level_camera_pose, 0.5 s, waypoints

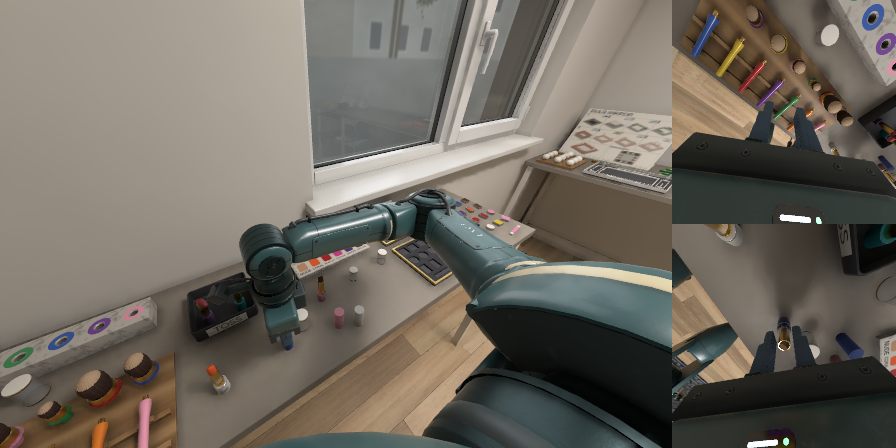R -97 417 234, 0 100 1, -37 -1 93, 24. L -447 308 46, 0 100 1, 44 -1 90, 30. Base. Camera 470, 0 57 82, 100 0 0
R476604308500600501463499593024 L388577262500600501544499590030 B500500500

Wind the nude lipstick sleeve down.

R476604309500600501401499514024 L388577261
